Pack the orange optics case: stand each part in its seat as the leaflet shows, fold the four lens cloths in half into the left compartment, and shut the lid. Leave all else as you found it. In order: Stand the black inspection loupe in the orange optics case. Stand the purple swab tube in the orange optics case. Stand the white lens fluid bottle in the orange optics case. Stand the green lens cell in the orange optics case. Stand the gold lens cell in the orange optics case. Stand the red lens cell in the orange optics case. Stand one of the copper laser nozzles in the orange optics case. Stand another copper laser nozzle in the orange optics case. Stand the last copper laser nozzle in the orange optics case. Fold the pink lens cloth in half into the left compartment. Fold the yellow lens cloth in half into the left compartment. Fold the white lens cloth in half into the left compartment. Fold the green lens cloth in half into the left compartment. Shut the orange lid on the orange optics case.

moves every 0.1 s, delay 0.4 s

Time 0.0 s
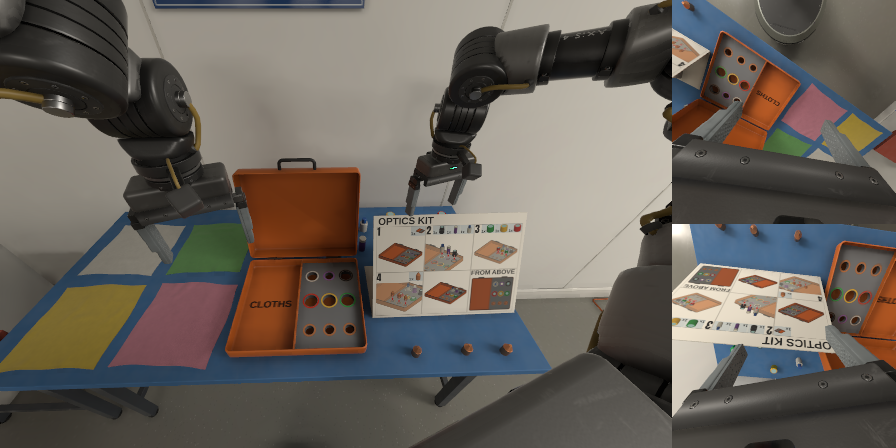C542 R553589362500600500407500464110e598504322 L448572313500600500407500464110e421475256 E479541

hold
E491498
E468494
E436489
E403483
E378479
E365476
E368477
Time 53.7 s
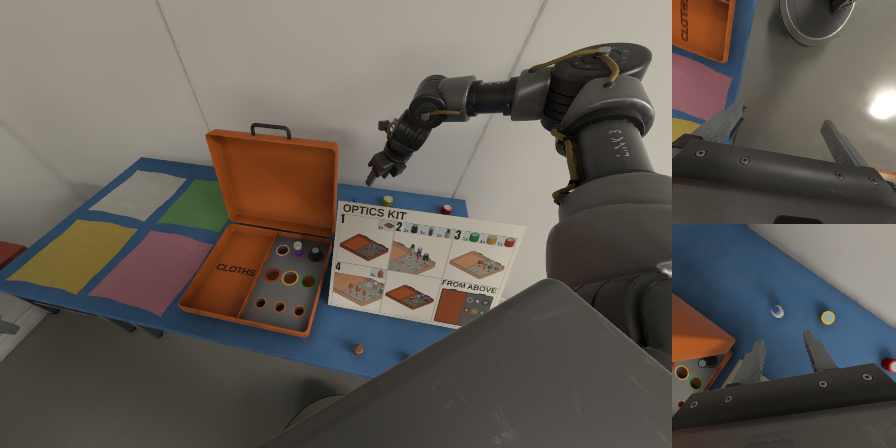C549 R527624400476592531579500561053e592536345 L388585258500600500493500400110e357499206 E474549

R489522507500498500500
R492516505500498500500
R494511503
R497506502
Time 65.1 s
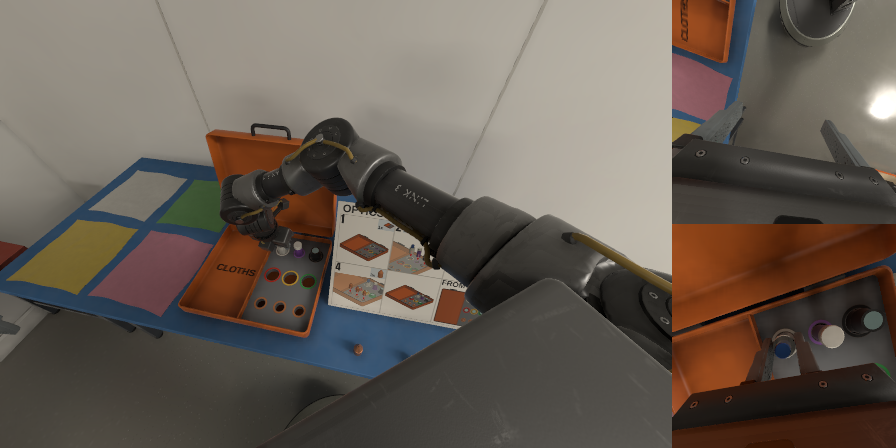C549 R455658363510594533596500472029e498559335 L388585258500600500493500400110e358499206 E474549

R501500500500500500500
R501500500500500500511
hold
hold
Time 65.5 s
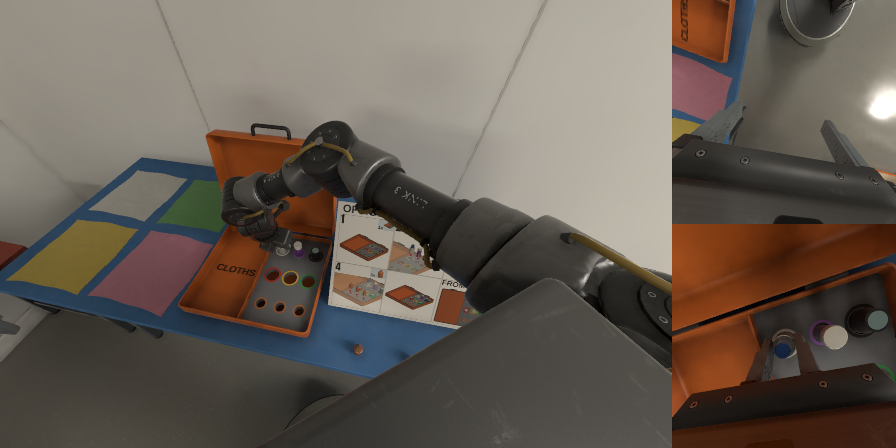C549 R455659363509594533596500472029e498560335 L388585258500600500493500400110e358499206 E474549

hold
hold
hold
R499494498
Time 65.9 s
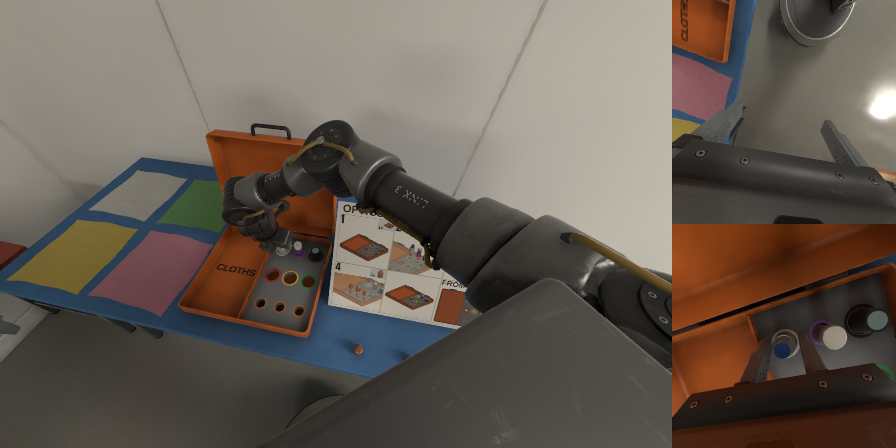C549 R455659363509594533596501472040e499560335 L388585258500600500493500400110e358499206 E474549

R499486496
R498477493
R498470491
R502463490502498499500
R507457491503496499500
R513456492505495499500e510457504
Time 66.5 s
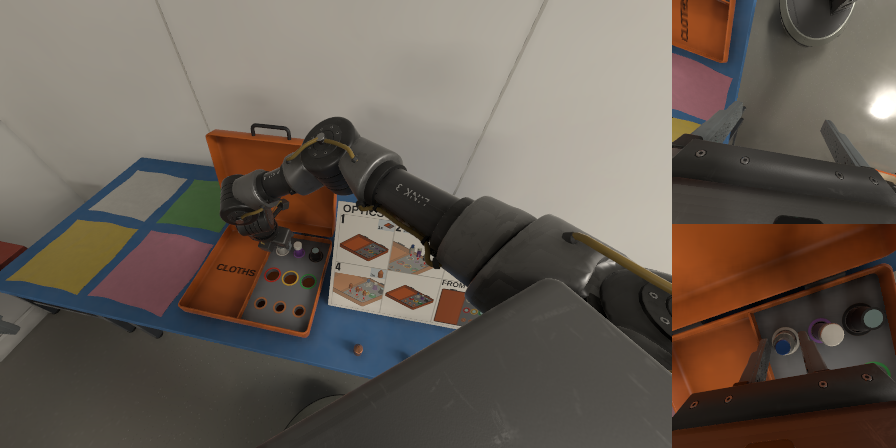C549 R455657362509594533596501472040e499558335 L388585258500600500493500400110e358499206 E474549

R519457494506494498500e510453501
R522458495507493498500e510450497
R524458496507493498503e513452496
R525458497506493498500e515453494
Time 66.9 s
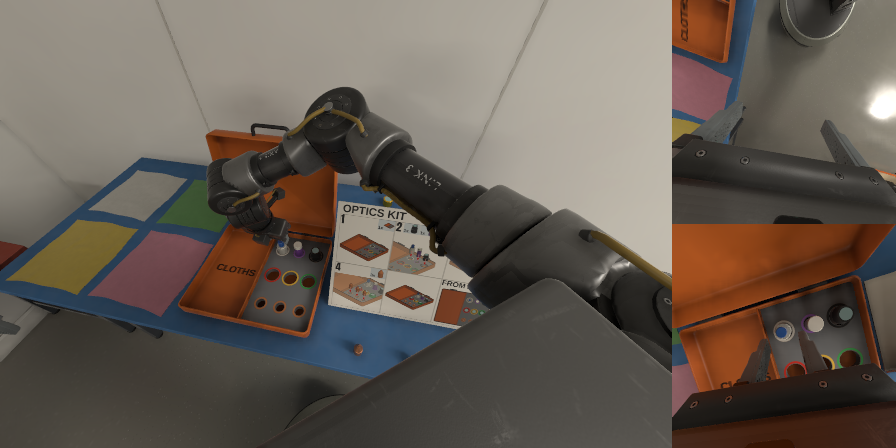C549 R456642358508593536597501475040e502547337 L388585258500600500493500400110e358499206 E474549

R526459498506494498504e517454492
R528461499505496499500e520459493
R529462500504496499500
R530464502504496499500
